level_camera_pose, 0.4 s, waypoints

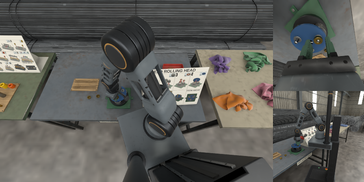R -139 669 307, 0 100 0, -42 0 -91, 40. Base. Head -20 63. Camera 800, 0 89 46, 100 0 0
R465667327500600500458500409040 B500500500 E500500

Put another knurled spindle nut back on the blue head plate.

R451664326500600500526500403040 E500499
